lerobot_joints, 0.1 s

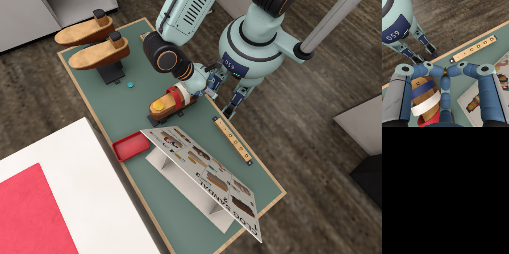R joints 6 30 101 22 78 -35, 381 46 208, -47 41 -78, 87 37 -33, 7, tips 0 -12 131, 10 6 131, -10 6 131. Torso joints 315. Base. Camera 708 184 746, -31 -17 -94, -65 75 7
{"j1.pos": 6.5, "j2.pos": 30.4, "j3.pos": 101.3, "j4.pos": 21.7, "j5.pos": 78.0, "j6.pos": -35.1, "grip.pos": 5, "thumb_x.pos": 0.0, "thumb_y.pos": -11.6, "thumb_z.pos": 131.4, "index_x.pos": 10.1, "index_y.pos": 5.7, "index_z.pos": 131.2, "middle_x.pos": -10.2, "middle_y.pos": 6.1, "middle_z.pos": 131.3, "t1.pos": 315.0, "forward.pos": 0.0, "left.pos": 0.0, "turn_left.pos": 0.0}

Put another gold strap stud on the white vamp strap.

{"j1.pos": 17.8, "j2.pos": 31.4, "j3.pos": 98.3, "j4.pos": 30.3, "j5.pos": 90.6, "j6.pos": -33.1, "grip.pos": 0, "thumb_x.pos": 0.0, "thumb_y.pos": -6.0, "thumb_z.pos": 128.1, "index_x.pos": 2.9, "index_y.pos": 1.8, "index_z.pos": 126.3, "middle_x.pos": -3.9, "middle_y.pos": 2.3, "middle_z.pos": 126.6, "t1.pos": 315.0, "forward.pos": 0.0, "left.pos": 0.1, "turn_left.pos": 0.0}
